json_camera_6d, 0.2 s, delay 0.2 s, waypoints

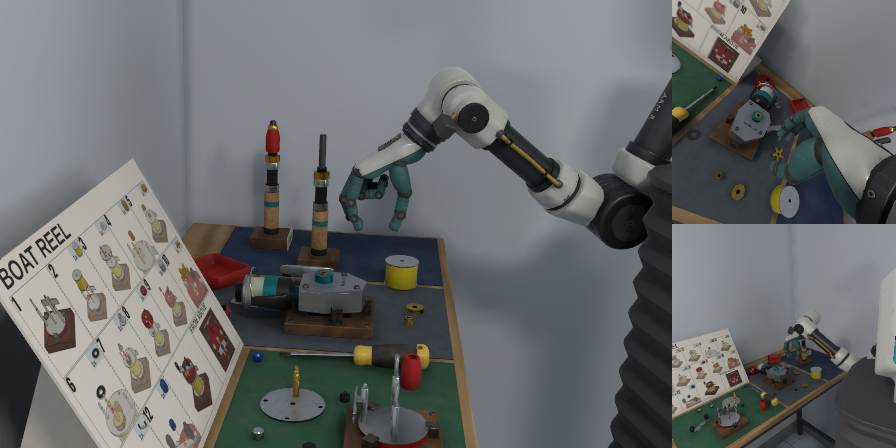R 62 -4 1278, -4 95 31, -100 -6 5, 39, tips 15 20 125, 24 74 125, 6 74 125, -10 40 66, -22 39 59. Base. Camera 1334, 4 -95 -31
{"arm": {"position": [0.062, -0.004, 1.278], "rotation": [-0.063, 0.307, -0.950, -0.997, -0.057, 0.048], "gripper": 0.039, "thumb": [0.015, 0.020, 0.125], "index": [0.024, 0.074, 0.125], "middle": [0.006, 0.074, 0.125], "ring": [-0.010, 0.040, 0.066], "little": [-0.022, 0.039, 0.059]}, "base": [0.000, 0.000, 0.000]}

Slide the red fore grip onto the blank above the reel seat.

{"arm": {"position": [0.062, -0.004, 1.278], "rotation": [-0.073, 0.306, -0.949, -0.997, -0.059, 0.058], "gripper": 0.039, "thumb": [0.015, 0.020, 0.125], "index": [0.024, 0.074, 0.125], "middle": [0.006, 0.074, 0.125], "ring": [-0.010, 0.040, 0.066], "little": [-0.021, 0.039, 0.060]}, "base": [-0.033, 0.006, 0.234]}
